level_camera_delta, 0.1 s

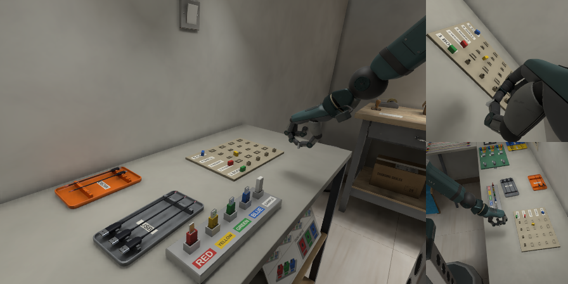R 261 241 652, 0 99 14, -73 -10 67, 0, tips 18 36 106, 19 52 108, 7 44 64. Base. Camera 328, 2 35 94, 100 -5 0

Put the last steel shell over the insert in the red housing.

R500500500500500500501t501503499i500497498m500500501 B541500499
